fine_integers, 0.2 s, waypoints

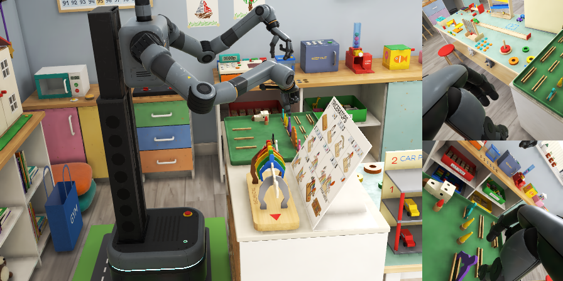R 631 -94 121, 17 8 -98, 30 95 12, 23, tips 17 19 123, 26 74 125, 6 44 75, -13 40 67. L 633 275 255, -21 -24 -95, -92 36 12, 42, tips 17 -17 124, 26 -76 125, 6 -76 124, -13 -40 66. Base. Camera 343 -1961 814, -2 92 -40, 100 0 -6
63076,-9387,12072,4670,29479,1507,2331,1659,1907,12324,2598,7381,12479,560,4394,7463,-1311,4036,6686,63277,27455,25500,16101,-23139,1100,4233,1700,-1742,12371,2619,-7616,12505,560,-7633,12448,-1313,-4036,6621,0,0,0

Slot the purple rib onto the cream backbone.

63127,-9406,11611,4691,29474,1510,1924,1659,2307,12324,2548,7031,12479,560,4420,7498,-1313,4035,6696,63297,27473,25479,16098,-23135,1104,4222,1693,-1695,12373,2672,-7617,12504,560,-7683,12443,-1321,-4035,6631,2,-1,2
